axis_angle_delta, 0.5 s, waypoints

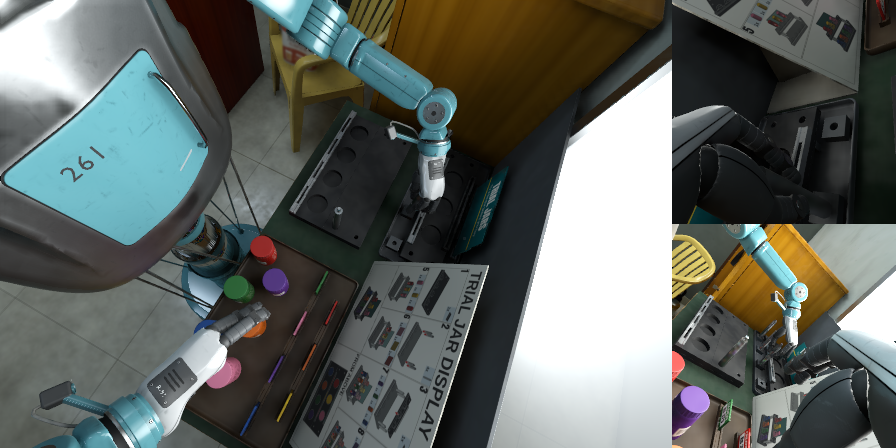R 319 -142 1088, 11 32 -94, 29 89 34, 96, tips 15 -12 123, 21 106 124, 4 106 125. L 500 302 932, 0 0 -100, -67 74 0, 11, tips 15 -34 124, 21 -59 125, 4 -60 125. Base. Camera 425 -88 1578, -10 35 -93, 89 45 7

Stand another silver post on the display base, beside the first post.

right position: 0.0 0.0 0.0; rotation: 0.36 0.49 -0.79 0.2
left position: -0.6 -1.0 3.2; rotation: -0.80 -0.36 0.47 0.1; gripper: 0.0; thumb: 0.1 -0.7 -0.2; index: 0.0 0.5 -0.2; middle: 0.0 0.3 -0.1
base: 0.0 0.0 0.0
